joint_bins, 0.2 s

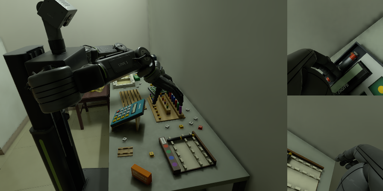R joints 120 55 -110 116 74 -69 65, 527 -201 291, 0 0 -100, 100 0 0, 81, tips 13 -10 103, 18 89 104, 3 90 105, -11 90 102, -24 88 86. L joints 81 60 -114 60 78 -28 35, 591 528 27, -2 3 -100, -94 -33 1, 28, tips 12 -18 105, 20 -59 105, 5 -60 105, -9 -36 47, -18 -35 43. Torso joints 704. Base. Camera 478 -826 640, -6 89 -45, 100 3 -7

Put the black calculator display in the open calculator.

128 128 128 128 128 128 128 255 128 128 128 128 128 128 128 128 128 128 128 128 128 128 128 132 131 128 132 126 125 128 96 128 129 128 128 128 128 128 128 128 128 128 128 128 128 128 128 128 128 128
